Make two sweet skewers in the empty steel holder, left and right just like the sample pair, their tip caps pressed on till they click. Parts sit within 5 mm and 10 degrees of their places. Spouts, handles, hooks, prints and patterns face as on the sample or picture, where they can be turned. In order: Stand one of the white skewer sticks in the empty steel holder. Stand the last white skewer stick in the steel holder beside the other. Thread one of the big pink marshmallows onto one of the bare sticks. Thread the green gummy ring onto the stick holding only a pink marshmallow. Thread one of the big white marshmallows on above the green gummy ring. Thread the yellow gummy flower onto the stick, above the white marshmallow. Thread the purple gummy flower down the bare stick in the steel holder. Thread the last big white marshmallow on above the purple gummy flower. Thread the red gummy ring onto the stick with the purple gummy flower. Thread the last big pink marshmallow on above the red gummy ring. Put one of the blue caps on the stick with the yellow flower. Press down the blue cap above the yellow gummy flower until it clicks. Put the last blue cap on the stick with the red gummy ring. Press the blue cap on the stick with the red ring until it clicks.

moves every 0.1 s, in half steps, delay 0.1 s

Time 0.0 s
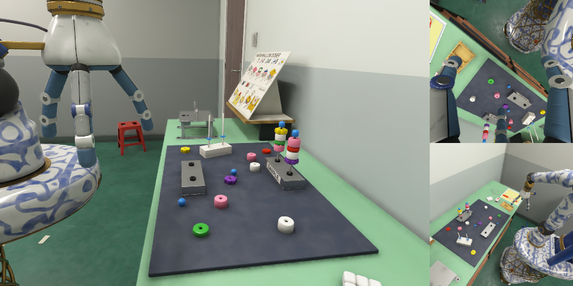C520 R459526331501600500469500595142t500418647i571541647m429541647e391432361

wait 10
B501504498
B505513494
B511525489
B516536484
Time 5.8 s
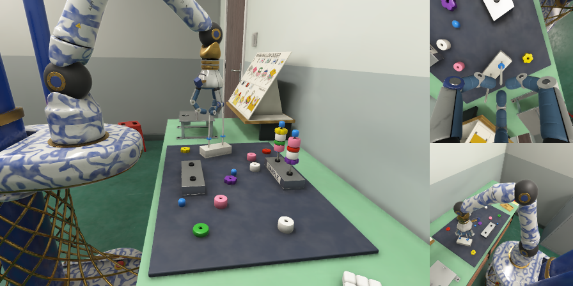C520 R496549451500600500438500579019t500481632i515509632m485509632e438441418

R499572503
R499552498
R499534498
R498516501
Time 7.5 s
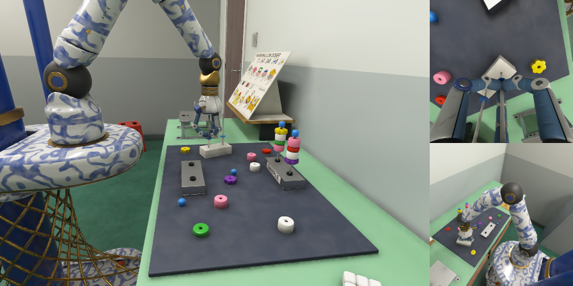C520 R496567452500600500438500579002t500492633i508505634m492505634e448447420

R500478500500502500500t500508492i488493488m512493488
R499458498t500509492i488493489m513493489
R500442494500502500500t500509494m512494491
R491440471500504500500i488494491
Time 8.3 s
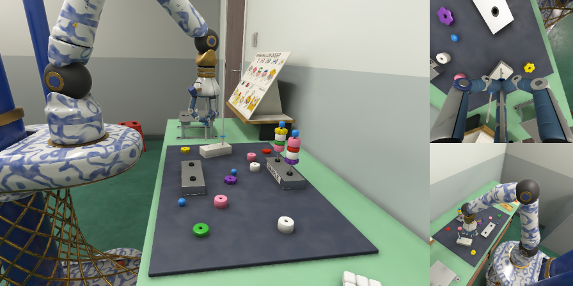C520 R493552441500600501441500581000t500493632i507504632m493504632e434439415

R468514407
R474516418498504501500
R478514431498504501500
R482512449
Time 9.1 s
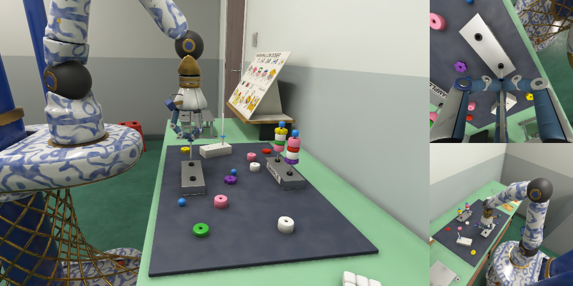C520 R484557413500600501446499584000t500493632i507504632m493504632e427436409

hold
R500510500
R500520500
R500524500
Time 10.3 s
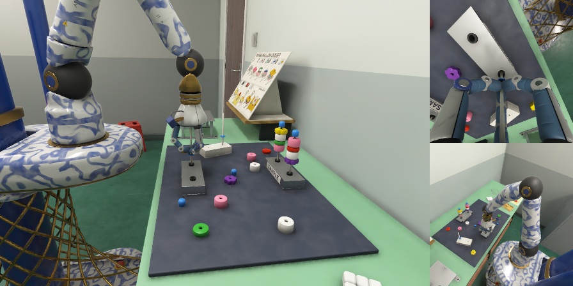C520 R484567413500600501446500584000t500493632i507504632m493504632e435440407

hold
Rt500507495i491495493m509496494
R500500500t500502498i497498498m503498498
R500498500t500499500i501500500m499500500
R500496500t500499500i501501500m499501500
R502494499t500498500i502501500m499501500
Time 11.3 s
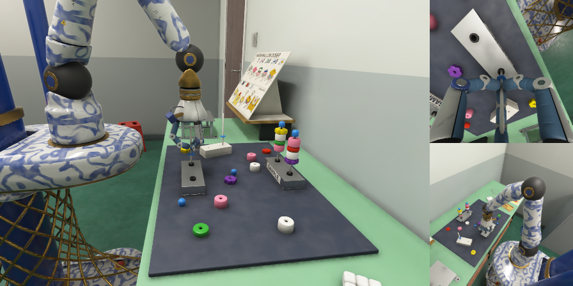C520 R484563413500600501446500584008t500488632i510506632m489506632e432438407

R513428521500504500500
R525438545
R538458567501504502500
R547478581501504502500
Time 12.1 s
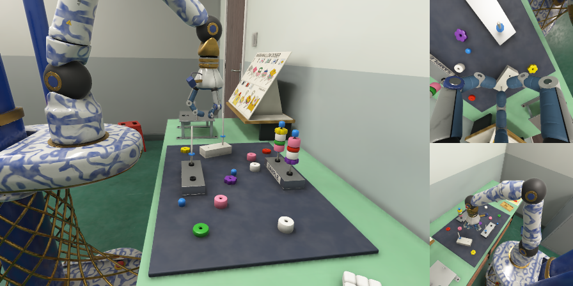C520 R497545437500600500450500587021t500481632i516509632m484509632e433438414

R547496580501504497500
R538498567
R528498548502502499500
R519498532502502499500
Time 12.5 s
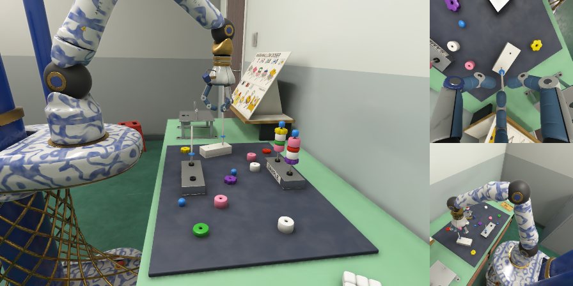C520 R506544455500600500453500588021t500481632i516509632m484509632e443444419

R509498516
hold
hold
hold
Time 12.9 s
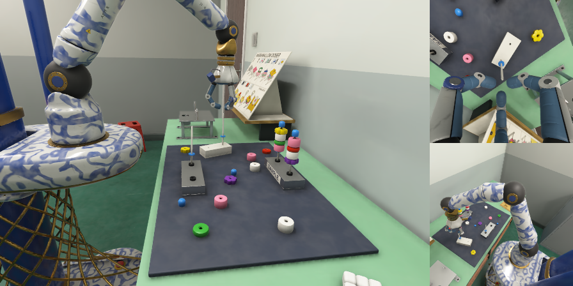C520 R509544459500600500453500588021t500481632i516509632m484509632e446446421

R500516500500508500500
R500536500500516500500
R498556501500522500500
R498568501500524500500
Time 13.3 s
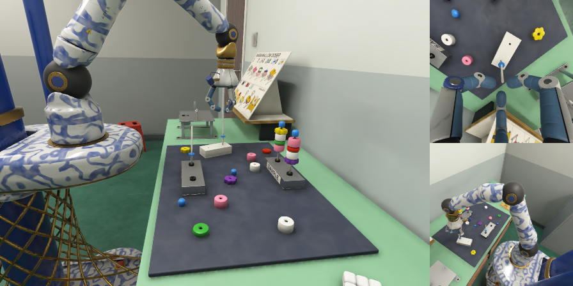C520 R509547459500600501459499591021t500481632i516509632m484509632e448447422

R499572498500516500500
R499568498
R499550498
R500532500
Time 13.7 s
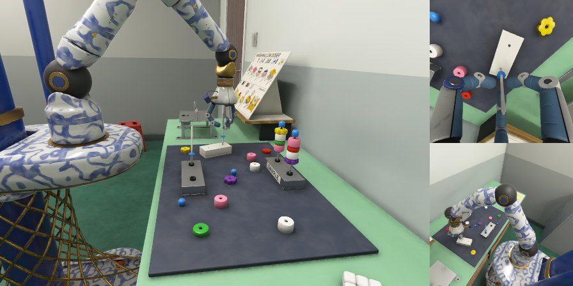C520 R509562459499600501469499595021t500481632i516509632m484509632e454451424

R498516501
hold
hold
hold
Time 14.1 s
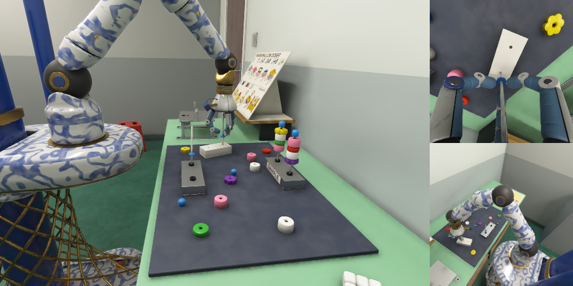C520 R509567459500600501469499595021t500481632i516509632m484509632e456453424

R500502500t500505500i496498500m504498500
hold
R500502500t500505500i496498500m504498500
Rt500504500i496498500m504498500
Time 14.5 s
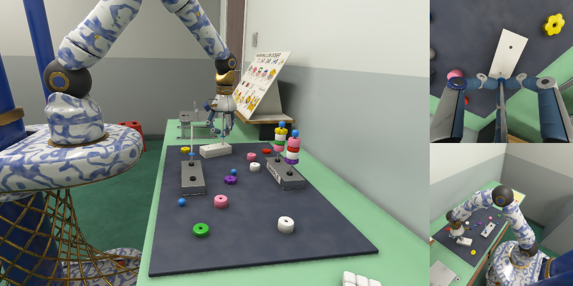C520 R509567459500600501469499595014t500486632i513508632m487507632e456453424

Rt500504500i496498500m504498500
Rt500504500i496497500m504498500
Rt500504500i496497500m504498500
R500498500t500504500i496497500m504498500
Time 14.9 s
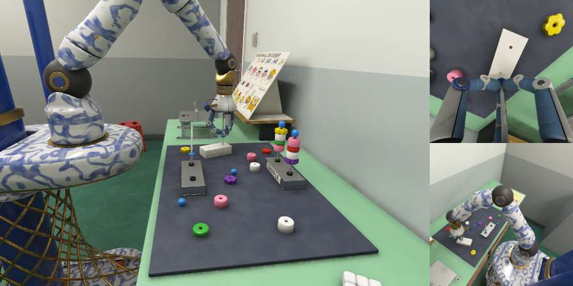C520 R509567459500600501469499595004t500491632i509505633m491505632e456453424

R500488500t500500499i499500500m501500500
R500476500t500503497i495497495m505497495
R500456500500502500500t500507494i490494490m510494490
R501440496t500509493i487493489m512493489
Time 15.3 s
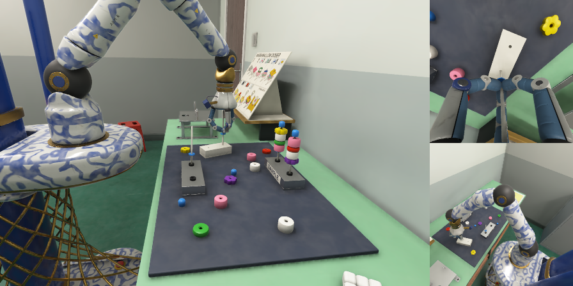C520 R509564459500600501469499595001t500492632i507504632m493504632e455452424

R498436469500502500500t500508494i488493491m511493491
R497442438500504500500m511494492
R494458416
R490476404500502500500
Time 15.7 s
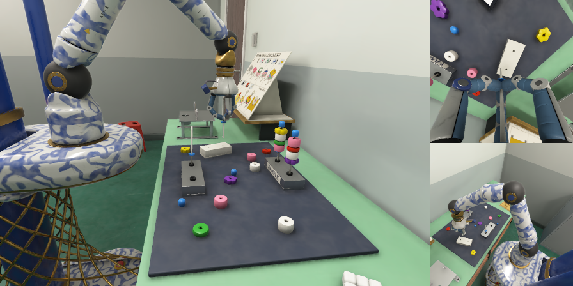C520 R508551450501600501472499596000t500492631i507504631m493504631e447446420

R487488399498502501500
R484492398498504501500
R482496399
R478502398500504500500
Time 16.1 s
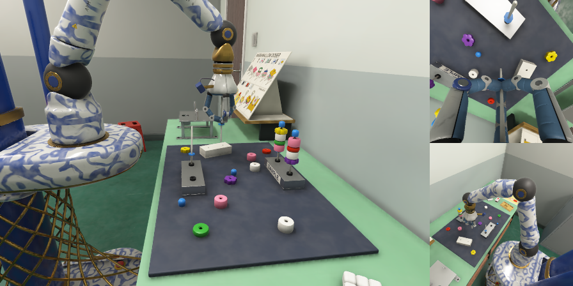C520 R506548428501600501474500596000t500492631i507504631m493504631e440442412

R473506402
R469508403498502501500
R461514405498502501500
R455520413500504500500
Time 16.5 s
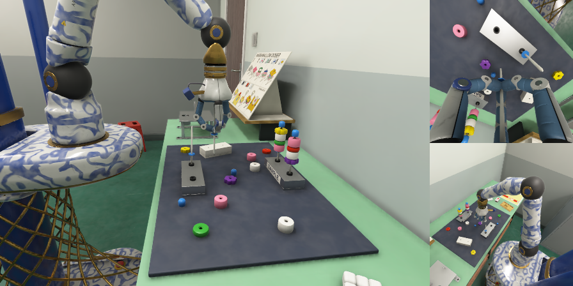C520 R500550406501600500475500597000t500492631i507504631m493504631e434440406

R452524429
R452524448498502501500
R461520470
R472514484
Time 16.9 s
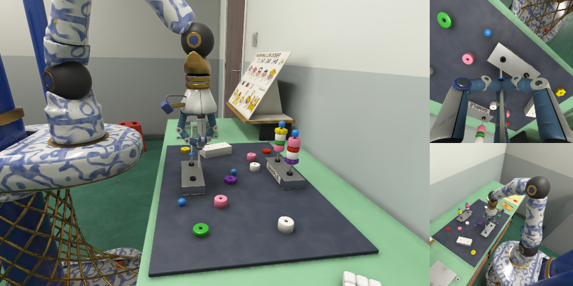C520 R490555392501600501477500597000t500492631i507504631m493504631e430439402

R486508494
hold
R500500500
hold
R500502500
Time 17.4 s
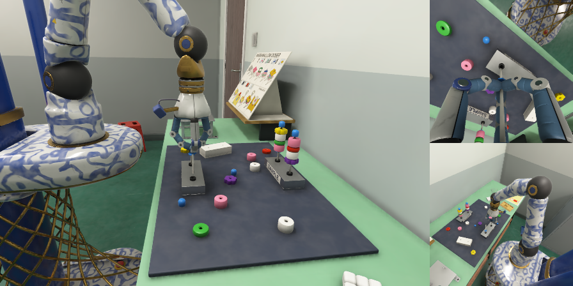C520 R488557391501600500477500597000t500492631i507504631m493504631e429438402

R498510501
R496518501
R496522501
R499524503
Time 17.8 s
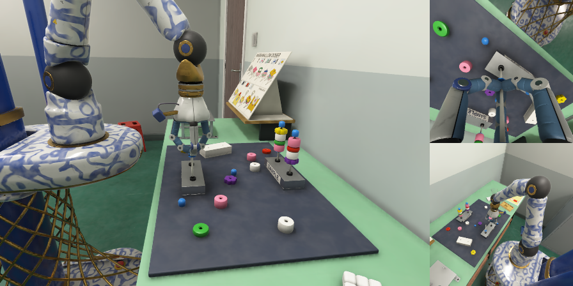C520 R487559391501600500477500597000t500492631i507504631m493504631e430439401

R501528502
R502530499
R499526498
R499518498
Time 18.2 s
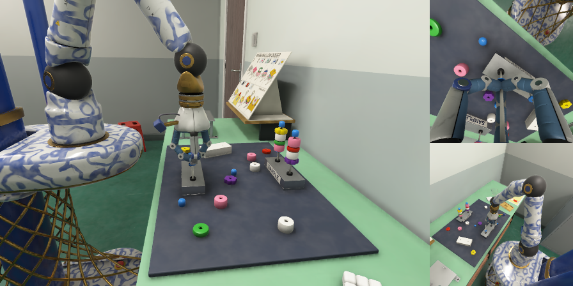C520 R487566391501600500477500597000t500492631i507504631m493504631e434441399

R500510500
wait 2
Rt500507495i492495493m508496494
R500498500t500502498i497498498m503498498
R500496500t500499500i501500500m499500500
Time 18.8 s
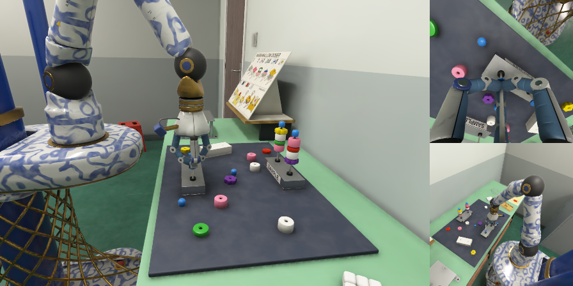C520 R487567391501600500477500597000t500492631i507504631m493504631e436442399

R500492500t500498500i501501500m499501500
R500482500t500498500i501501500m499501500
R500468500t500498500i502501500m498501500
R500446500t500495500i505503500m495503500
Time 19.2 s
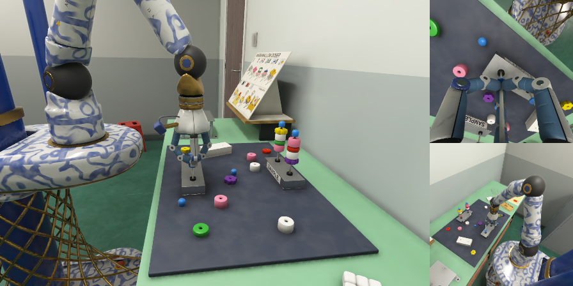C520 R487565391501600500477500597004t500490632i508505632m491505632e435441399

R500426500t500489500i510506500m490506500
R504410505t500485501i514508501m486508501
R512406511t500486502i513507501m488508501
R533430531501502502500
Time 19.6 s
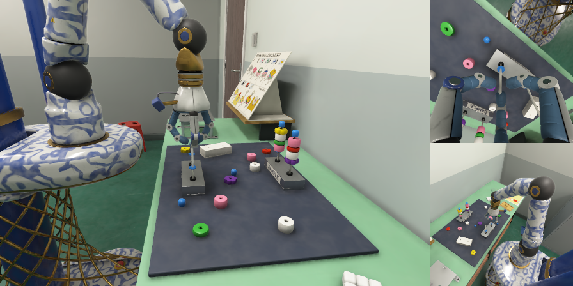C520 R487550391501600500477500597025t500479632i517510632m482510632e425436404

R555460554t500496500
R566498567m498501500
R567526571
R566542569
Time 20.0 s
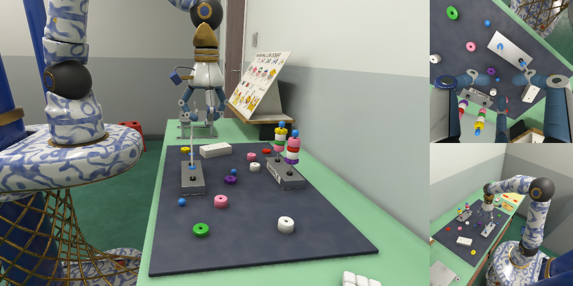C520 R497541402500600500478500598043t500471633i526514633m475515633e427437406

R565550565
R563554564
R561558565
R560560563
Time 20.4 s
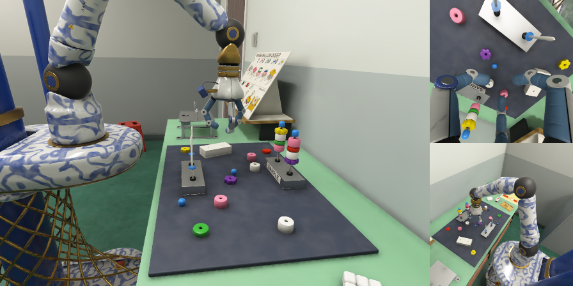C520 R511551417500600500478500598043t500470633i526514633m474515633e444444407

R559560561
R559560561
R557560559
R551556553
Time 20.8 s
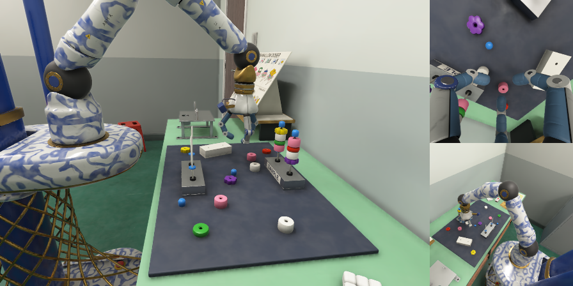C520 R524564430499600500478500598043t500470633i526514633m474515633e459456412

R544546545
R534532533
R522522522
R510512511
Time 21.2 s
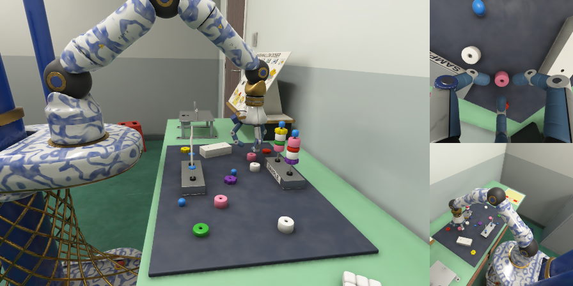C520 R533573441500600500478500598043t500470633i526514633m474515633e469467417

hold
hold
hold
R499518498
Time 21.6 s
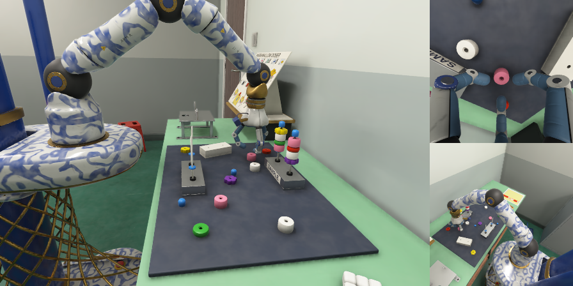C520 R534575442500600500478500598043t500470633i526514633m474515633e470468418

R499536498
R500536500
R500526500
R500514500
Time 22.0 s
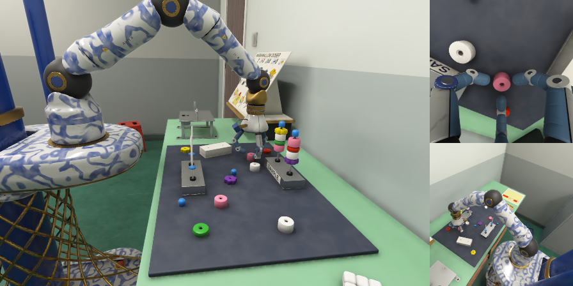C520 R534581442500600500478500598043t500470633i526514633m474515633e472471419

R500504500
hold
hold
R500502500t500504500i497499500m502499500
R500504500t500510500i492496500m507496500
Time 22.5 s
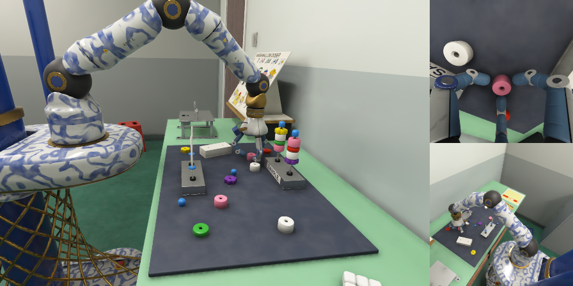C520 R534583442500600500478500598043t500470633i526514633m474515633e473472419

Rt500512500i489494500m510494500
Rt500501500i498499500m503498500
Rt500500498i497498497m503498498
Rt500502497i495497495m505497496
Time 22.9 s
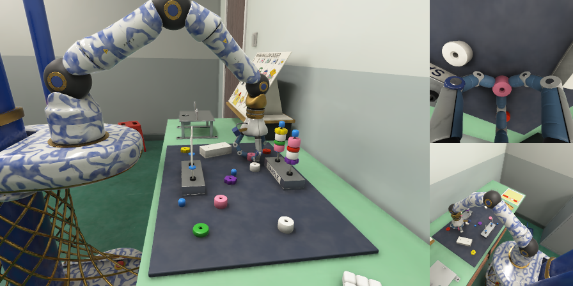C520 R534583442500600500478500598028t500479633i519511634m480511633e473472419

Rt500504497i493496495m506497495
R500498500i494497497m505497497
R500488500t500504499i494497498m506497498
R497476499500498500500
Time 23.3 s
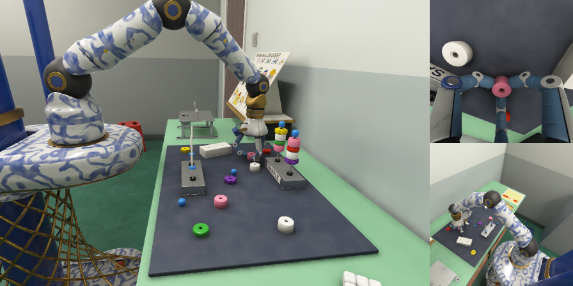C520 R534583442500600500478500598026t500479631i518510631m481510631e473472419

R489460493500496500500
R479446488500492500500t500504498i493497497
R462434479500488500500
R445432472500486500500
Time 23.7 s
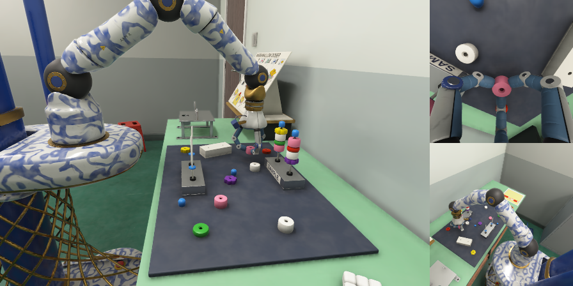C520 R532575441501600500475500597026t500479632i518510632m481510632e469466417

R435434466501486502500
R430440464501486502500
R426444461501488502500
R422448460501486502500
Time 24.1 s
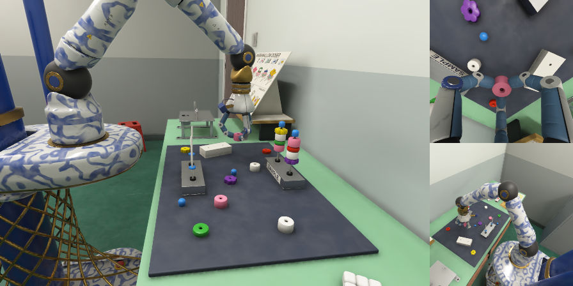C520 R519561434501600501465500594026t500479632i518510632m481510632e455452412

R422450460499486503500
R424450459499486503500
R422450460501486502500
R424452459501486502500
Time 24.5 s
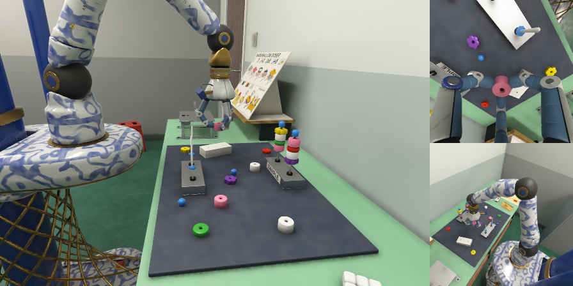C520 R503550425501600500456500590026t500479632i518510632m481510632e437441409

R432454465499488503500
R445458472499490503500
R462468479501492502500
R477478486
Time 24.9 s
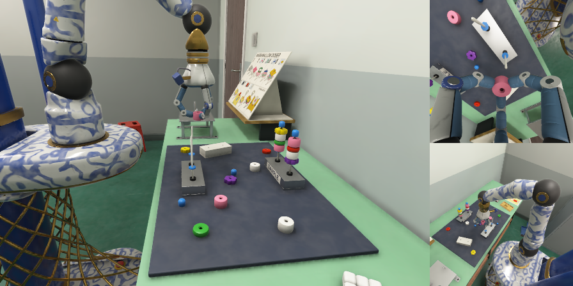C520 R488540417502600500448501585026t500479632i518510632m481510632e419434411

R489488493501498502500
hold
hold
hold
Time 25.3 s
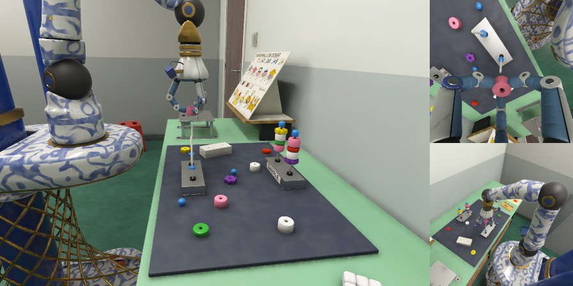C520 R485537415501600501446500584026t500479632i518510632m481510632e414433413

R501516496
R499532492
R500534494
R499528496
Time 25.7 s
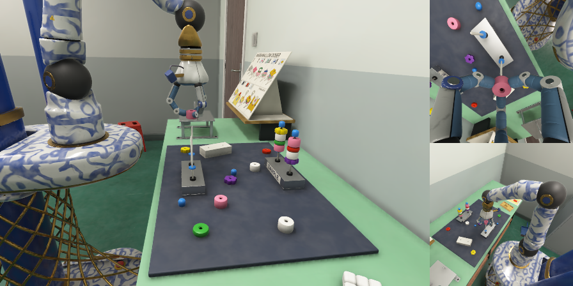C520 R485541414501600501446500584026t500479632i518510632m481510632e417434412

R499532498
R500534500
R500522500
hold
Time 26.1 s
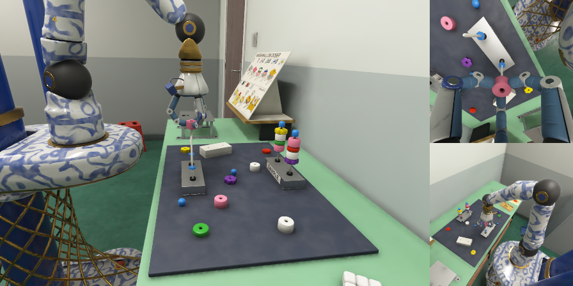C520 R485548413500600501446500584026t500480632i518510632m481510632e421435410

R500502500
hold
R500504500i494496496m506498496
R498522501
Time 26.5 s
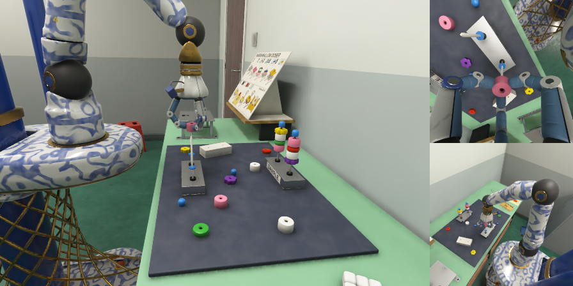C520 R485549413501600501446500584026t500480632i518510632m481510632e422435410

R497542499
R497554499
R497556499
R497554499
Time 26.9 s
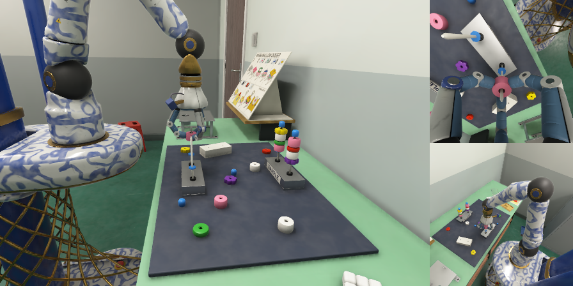C520 R485557413500600501446500584025t500480631i518510631m482511631e427436408

R497552499
R497538499
R499522498i493497497m505498498
R500510500
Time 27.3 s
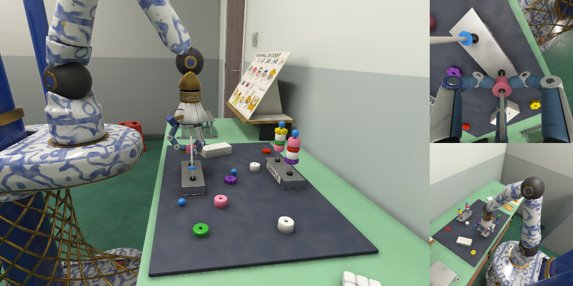C520 R484567413500600501446500584025t500480631i518510631m482511631e434440405

R500504500
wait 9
R500500500t500502499i496498498m503499499
R500498500t500501500i499500500m501500500
R500498500t500499500i501500500m499500500
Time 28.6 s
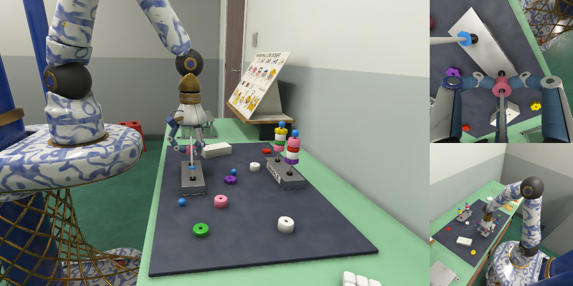C520 R484567413501600500446500584026t500480631i518510631m481511631e435440405

R500494500t500498500i501501500m499501500
R500482500t500497500i501501500m498501500
R500464500500502500500t500497500i502501500m498501500
R500442500498504501500t500493500i506503500m494504500
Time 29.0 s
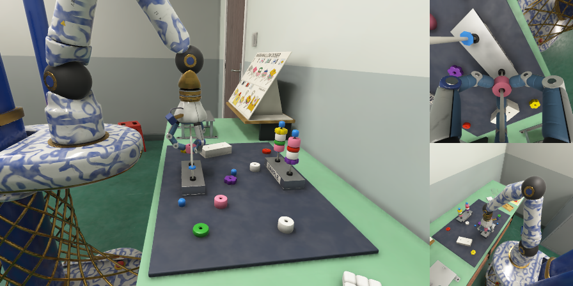C520 R484564413501600501446500584030t500477632i520512632m479512632e433439406

R501422497498506501500i506503500
R501404496500506500500t500495501m496502501
R501396489501506502500m498501501
R505404469501508502500
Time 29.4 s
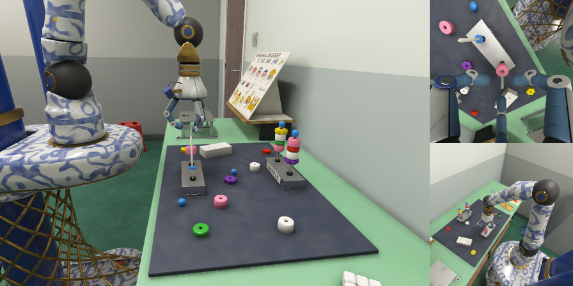C520 R484546412501600500450501586043t500470632i526515632m474515632e421435410

R510424446501508502500
R515470422500508500500
R516516407500508500500
R516548405500508500500
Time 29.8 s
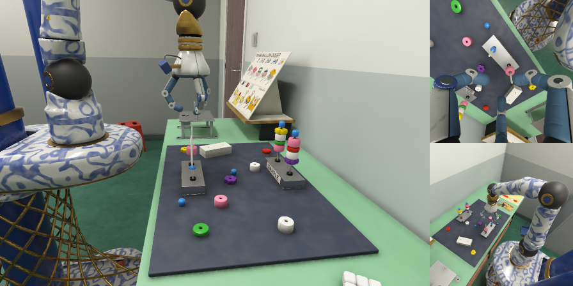C520 R487535399501600500455500589044t500470633i526515632m474515632e415433411

R515564409500508500500
R512570414498508501500
R511574417497508499500
R514576418497508499500
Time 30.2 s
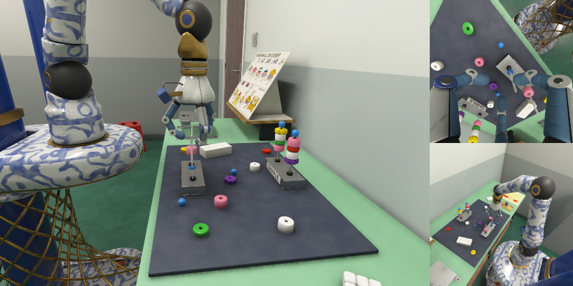C520 R490548380500600501460499592044t500470633i526515632m474515632e426437401

R514576418499508498500e548540434
R514576418499508498500e544544433
R512572419497508499500e543546438
R512562427497508499500
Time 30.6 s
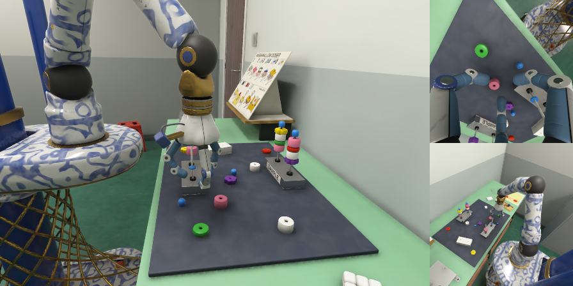C520 R493564362500600501465499594044t500470633i526515632m474515632e437446387

R511552436497506499500
R507536449497504499500
R506522467
R503510484
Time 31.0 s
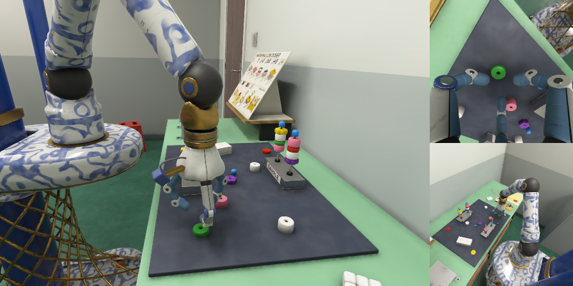C520 R495574349500600500469500595044t500470633i526515632m474515632e443454377

R501502496
hold
hold
R501524502
